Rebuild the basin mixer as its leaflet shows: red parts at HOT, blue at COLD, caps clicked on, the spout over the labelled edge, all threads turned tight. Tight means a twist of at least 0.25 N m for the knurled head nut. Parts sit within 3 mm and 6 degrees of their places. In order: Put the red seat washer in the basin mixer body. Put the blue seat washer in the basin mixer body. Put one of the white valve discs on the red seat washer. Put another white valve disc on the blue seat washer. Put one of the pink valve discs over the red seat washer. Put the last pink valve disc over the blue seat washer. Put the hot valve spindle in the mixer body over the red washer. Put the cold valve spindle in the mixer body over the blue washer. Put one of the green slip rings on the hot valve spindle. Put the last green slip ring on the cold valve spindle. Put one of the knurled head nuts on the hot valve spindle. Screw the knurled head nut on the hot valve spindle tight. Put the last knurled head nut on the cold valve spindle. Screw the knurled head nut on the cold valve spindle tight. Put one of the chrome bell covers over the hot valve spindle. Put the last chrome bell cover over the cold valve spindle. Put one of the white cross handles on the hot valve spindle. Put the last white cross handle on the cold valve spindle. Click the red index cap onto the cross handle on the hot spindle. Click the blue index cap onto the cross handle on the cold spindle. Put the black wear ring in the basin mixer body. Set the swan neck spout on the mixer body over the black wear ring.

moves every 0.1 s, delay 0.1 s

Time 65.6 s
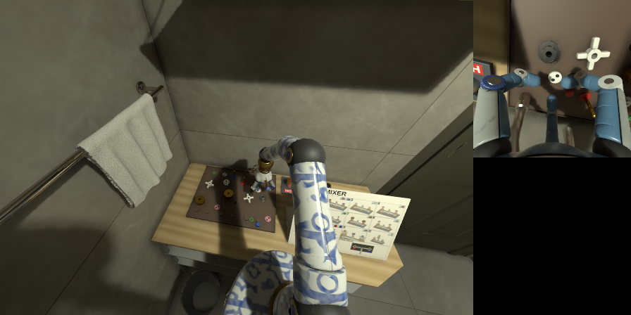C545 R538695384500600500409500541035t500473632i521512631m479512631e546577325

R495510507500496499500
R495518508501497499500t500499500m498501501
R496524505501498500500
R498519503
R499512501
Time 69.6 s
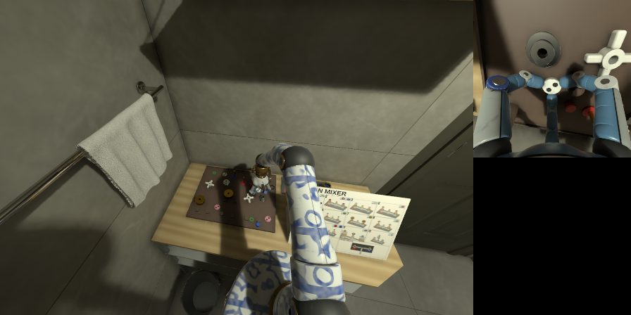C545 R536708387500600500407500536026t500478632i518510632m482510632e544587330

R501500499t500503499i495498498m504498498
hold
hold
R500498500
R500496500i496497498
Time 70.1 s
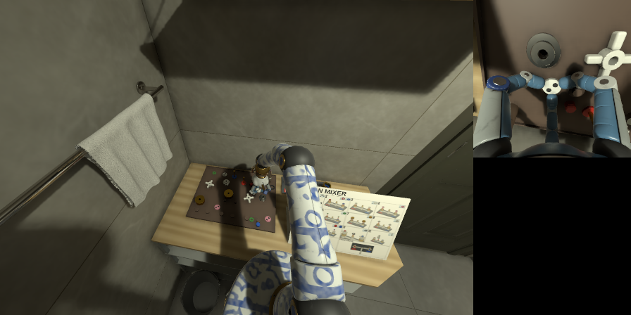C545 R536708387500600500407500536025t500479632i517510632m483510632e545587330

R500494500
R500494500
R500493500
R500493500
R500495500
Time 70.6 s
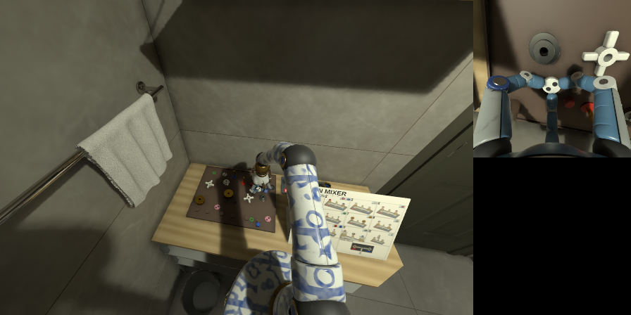C545 R536704387500600500407500537024t500479632i517510632m483510632e545585329

hold
hold
hold
hold
R501495498500501500500
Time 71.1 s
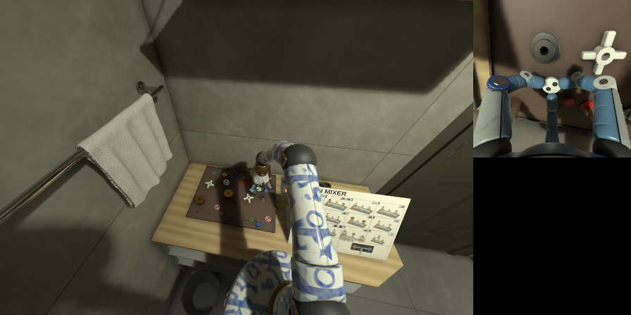C545 R536704387500600500407500537024t500479632i517510632m483510632e545585329

R504489496500503500500
R513483490500510500500
R524480484500519500500
R539478485499529500500
R551478492499537500500
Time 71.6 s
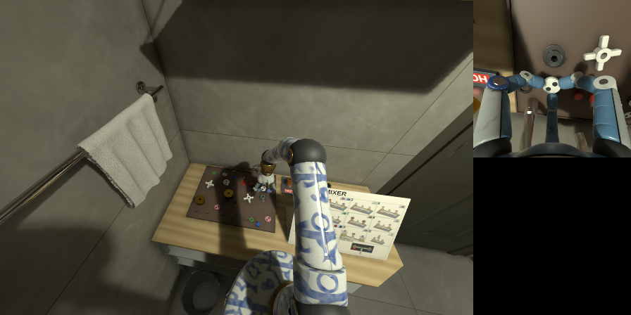C545 R543696382500600501416500555024t500479632i517510632m483510632e547577325

R558479505499539500500
R558481516499538500500
R555485525499535500500
R551488530500531500500
R540494527500524500500
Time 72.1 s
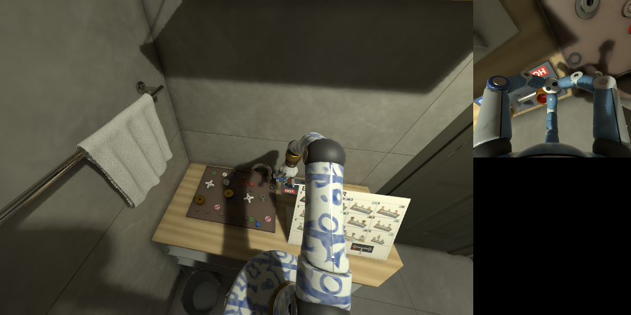C545 R573686388500600499470500595024t500479632i517510632m483510632e557575323

R527500520500516500500
R515504512501508499500
R506505505501503499500
R501503502i497498498m503497498
hold
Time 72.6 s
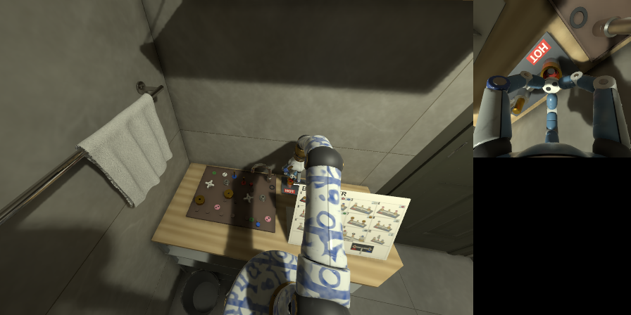C545 R583687395500600500490500600024t500479632i517510632m483510632e562586327

R500500500
Ri498498499m502498499
Ri499498499
Rm501498499
Ri499499499
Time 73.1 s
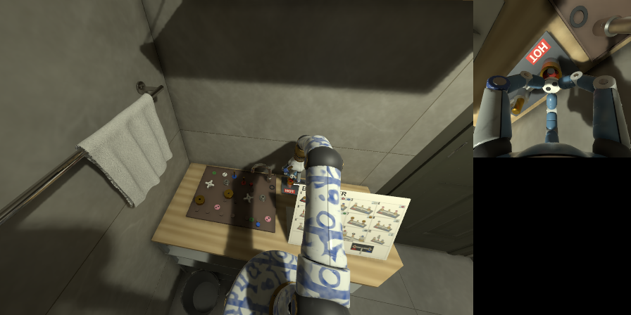C545 R583687395500600500490500600024t500479632i517509632m483509632e562586327

Rt500502499
R500501500
R500506499
R500512499500499500500
R500513499
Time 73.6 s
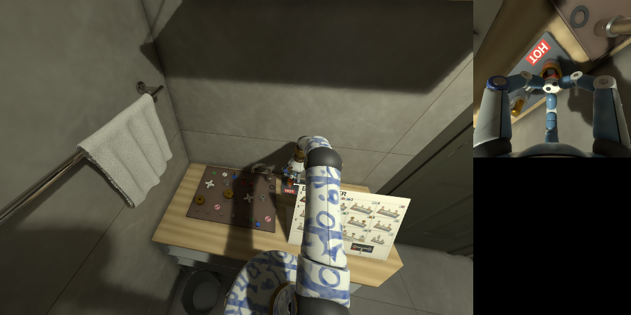C545 R583689395500600500490500599024t500479632i517509632m482509632e562586327

R500511499
R500508499
R500505500
R500503500
R500503500
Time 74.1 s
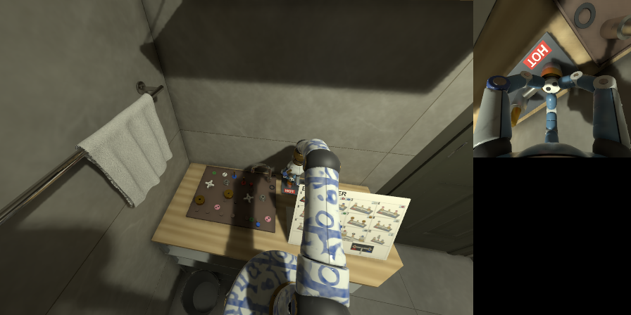C545 R583694395500600500489500599024t500479632i517509632m482509632e562589328

hold
hold
hold
Rt500501500i499500500m501499500
Rt500501500i499500500m501500500
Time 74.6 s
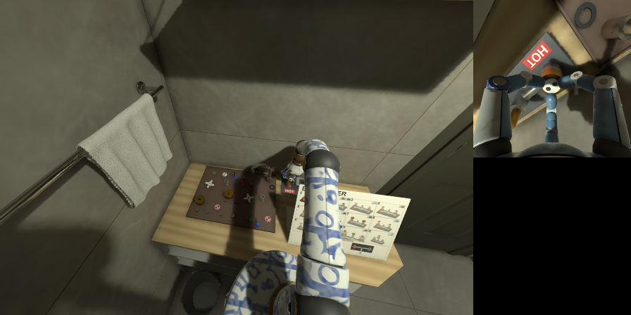C545 R583694395500600500489500599024t500479632i517509632m482509632e562589329

Rt500499500i501500500m499501500
Rt500498500i502501500m498501500
Rt500497500i503501500m497502500
Rt500497500
Rt500497500i502501500m498501500
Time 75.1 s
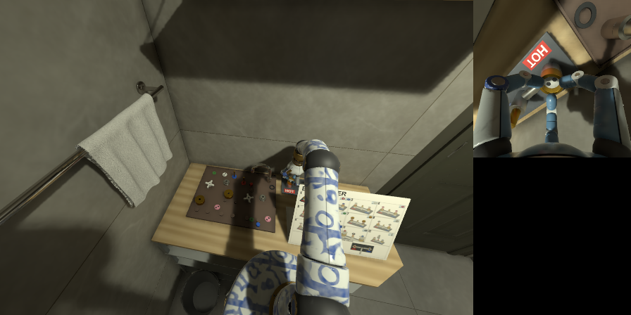C545 R583694395500600500489500599028t500477632i519510632m481510632e562589329

hold
Rt500499500
hold
Rm499500500
hold
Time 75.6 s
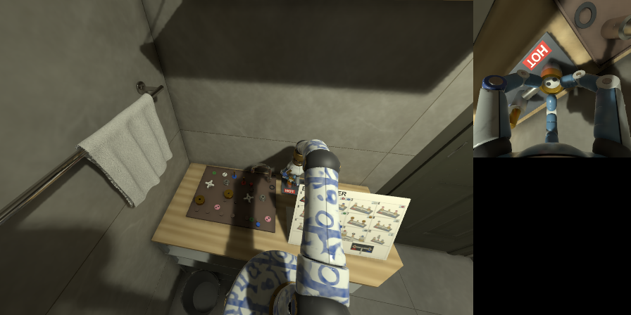C545 R583694395500600500489500599032t500475632i520511632m479511632e562589329

hold
R500491500
R498483499
R491480495t500501500i501501500
R481481492500501500500m500501501
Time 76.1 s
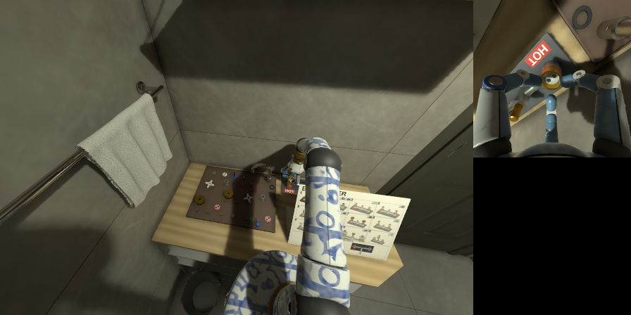C545 R582689394500600500489500599032t500475632i520511632m479511632e561585327

R464483487500504500500i501501501
R450486483499508500500
R442489483499511500500m500501500
R440492486499514500500t500500501
R439493489499516501500
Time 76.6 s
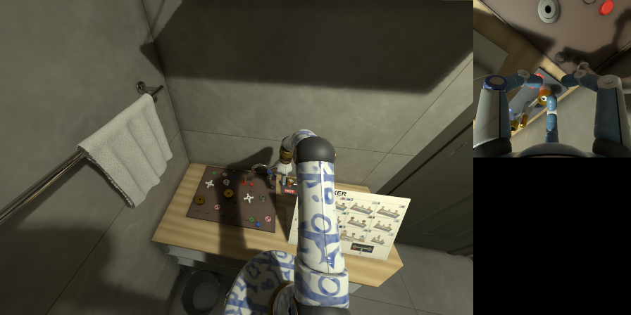C545 R556682387500600501505499600033t500476632i522512633m479512632e546571322

R439494492499518500500
R439494495499520500500
R438495497499521500500
R439496499500523500500
R441498501500524500500
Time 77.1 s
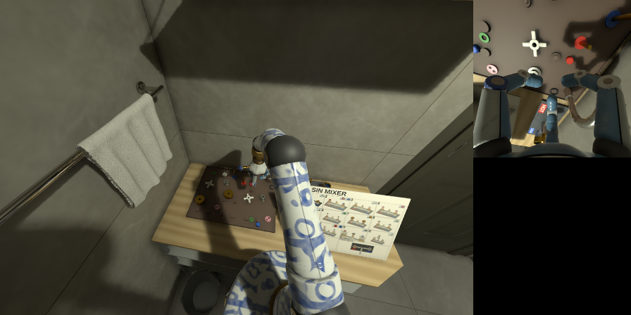C545 R526679385500600500538500593033t500476633i522512633m479512632e530569319

R453502501500520501500
R468505501500514501500
R483506501500508500500
R493505502
R498504501
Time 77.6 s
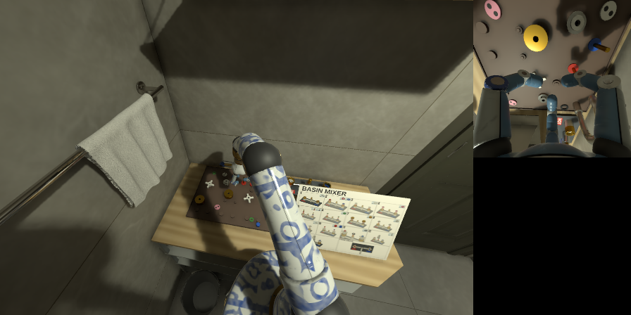C545 R508681386500600500561500579033t500476633i522512633m479512632e516574318

hold
hold
hold
hold
Rt500498502i502502502m498501502
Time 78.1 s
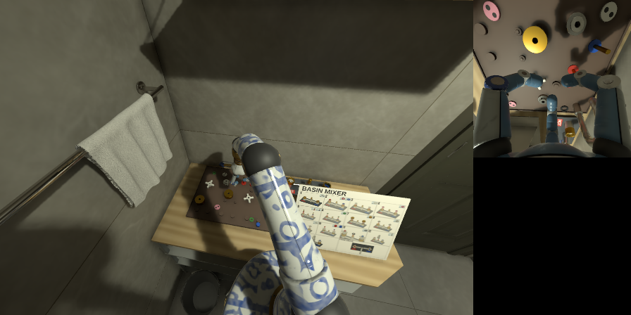C545 R508682386500600500561500579033t500476633i522512633m479512632e516575319

Rt500486510i512508510m488507511
Rt500465515i530518515m470517516
Rt500452511i540523512m460523512
Ri536520504m464521503
Rt500476498i522513498m478513498
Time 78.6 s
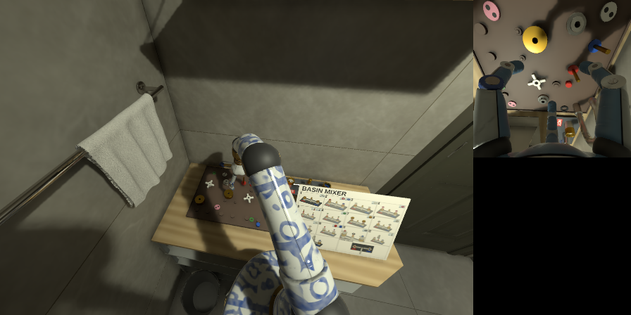C545 R508682386500600500561500579126t500428649i561535649m439535649e516575319

hold
hold
hold
R500500500500501500500t500509500i496497500m504497500
R499500501501501500500t500513500i491494500m509495500
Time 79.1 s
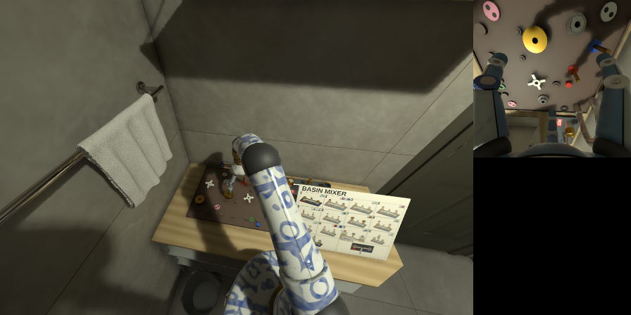C545 R508682386500600500562500579142t500420647i570540647m431540647e516575319

R497501502502502500500t500511500i490494500m509495500
R496502503502503500500t500508499i491495499m509495499
R495503505502504500500t500506499i491495499m509495499
R494504507503504500500t500505500i490495500m509495500
R493504507504504499500t500505500i489494500m510494500
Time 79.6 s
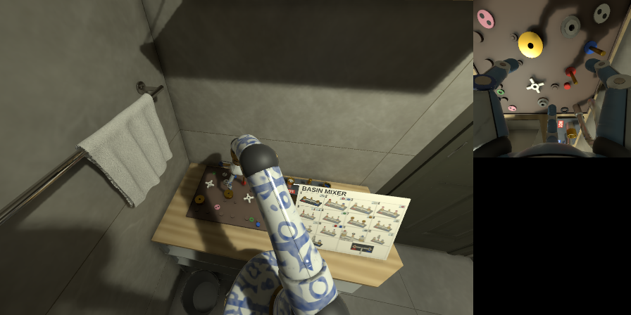C545 R506683388500600503565497576112t500435646i555532646m445532647e515576319

R493505507504505499500t500506500i489494500m510494500
R493505507504505500500t500507500i490494500m510494500
R493504508504505500500t500508500i490494500m510494500
R492504507504505500500t500508500i490494500m510494500
R492505507504505500500t500509500i490494500m510494500
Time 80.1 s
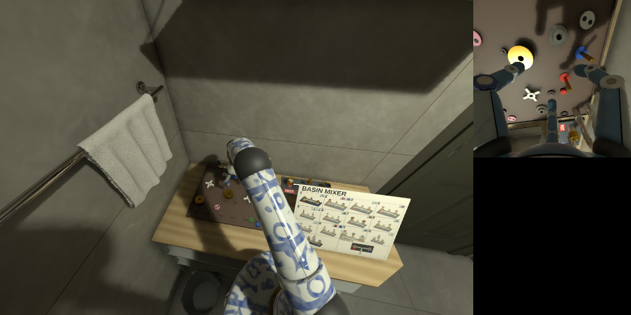C545 R501686393502599511572491568079t500447646i538522647m461522647e511579319

R493505508504506500500t500509500i490494500m511494500
R493504508504506500500t500511500i490494500m511494500
R492504507505505500500t500512500i490494500m511494500
R493505507505505500500t500512500i490494500m510494500
R493505507504505500500t500512500i495497500m505497500
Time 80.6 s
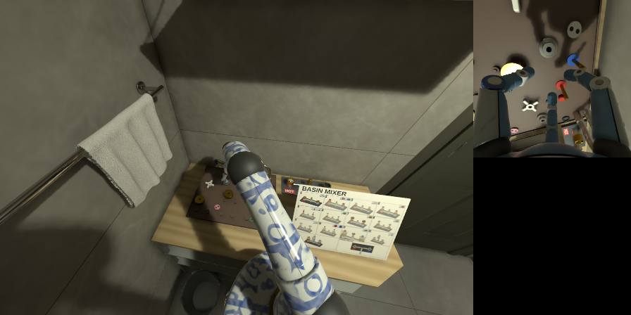C545 R498688397503598518579486560044t500464647i523513647m477514647e507583319

R493504508504505500500t500512500i496498500m504497500
R493505507504505500500t500506500m502499499
R493504507504505500500t500502499i493496498m507496498
R493505508505505500500t500502500i499499500m501499500
R493505508505505501500t500502500i499499500m501499500
